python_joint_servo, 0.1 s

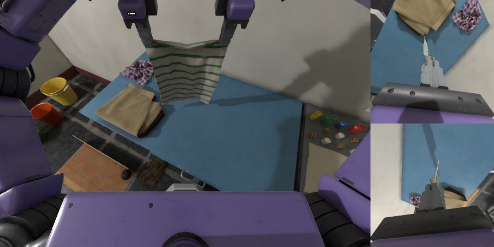R joints 135 30 74 86 -28 -112 -1, 529 -116 1217, 27 0 -96, -96 0 -27, 3. L joints 114 29 103 85 -32 -137 19, 529 111 1217, 27 0 -96, 96 0 27, 3. Torso joints 737. Base. Head 0 60. Camera 117 0 1436, 50 0 -87, 0 -100 0
right.servo_j([2.362, 0.519, 1.292, 1.495, -0.491, -1.952, -0.017])
right.gripper.move(0.003)
left.servo_j([1.988, 0.512, 1.795, 1.483, -0.560, -2.395, 0.339])
left.gripper.move(0.003)
torso.move(0.737)
base.move(0.000, 0.000, 0.000)
head.move(0.000, 1.047)

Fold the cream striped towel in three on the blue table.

right.servo_j([2.358, 0.517, 1.292, 1.489, -0.495, -1.950, -0.021])
right.gripper.move(0.005)
left.servo_j([1.984, 0.510, 1.796, 1.478, -0.565, -2.394, 0.335])
left.gripper.move(0.001)
base.move(-0.053, 0.000, 0.000)
